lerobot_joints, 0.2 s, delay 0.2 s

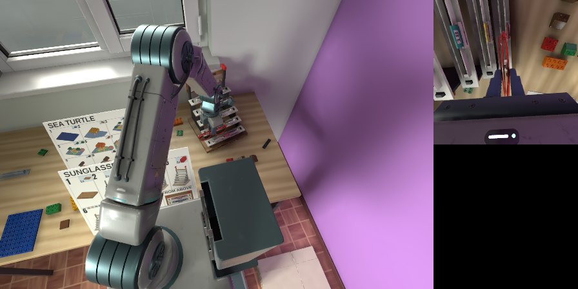R joints 116 51 -6 98 8 31 -141, -210 -459 126, -1 0 -100, -25 97 0, 15. Torso joints 595. Base. Head -104 57. Camera -94 82 869, -13 -52 -84, -97 25 0
{"j1.pos": 116.2, "j2.pos": 51.3, "j3.pos": -5.7, "j4.pos": 98.0, "j5.pos": 7.6, "j6.pos": 30.9, "j7.pos": -140.9, "grip.pos": 14, "t1.pos": 594.6, "forward.pos": 0.0, "left.pos": 0.0, "turn_left.pos": 0.0, "pan.pos": -104.2, "tilt.pos": 57.2}

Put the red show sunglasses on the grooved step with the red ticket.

{"j1.pos": 119.6, "j2.pos": 54.3, "j3.pos": -5.2, "j4.pos": 91.7, "j5.pos": 6.6, "j6.pos": 34.3, "j7.pos": -143.5, "grip.pos": 12, "t1.pos": 594.6, "forward.pos": 0.0, "left.pos": 0.0, "turn_left.pos": 0.0, "pan.pos": -104.2, "tilt.pos": 57.2}
